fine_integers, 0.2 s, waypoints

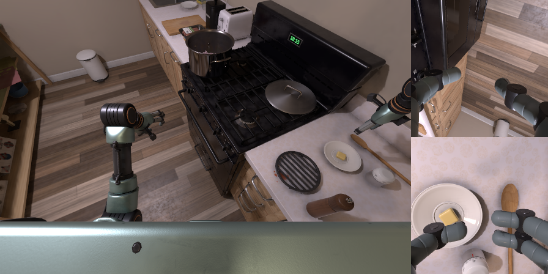R 482 -622 1060, 15 -18 -97, 41 -89 23, 24, tips 0 -21 130, 12 20 130, -12 20 131. L 524 221 1020, 49 -7 -87, -52 78 -36, 51, tips 0 26 145, 12 -28 146, -12 -57 147. Base. Head 0 57. Camera 123 -2 1559, 54 0 -84, 0 -100 0
48150,-62199,105950,28583,6356,1523,2368,0,-2093,12961,1152,1955,13026,-1151,2014,13072,52372,22055,101959,-8571,25219,-3226,5143,0,2581,14542,1151,-2822,14625,-1152,-5723,14674,0,0,0,2,9984

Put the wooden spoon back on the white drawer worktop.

50551,-53433,105331,28474,6013,2152,2313,0,-2028,12962,1151,1965,13018,-1151,1960,13063,52378,22043,101945,-8573,25194,-3276,5245,0,2647,14603,1152,-2806,14626,-1152,-5782,14641,-34,-46,5,9,9984
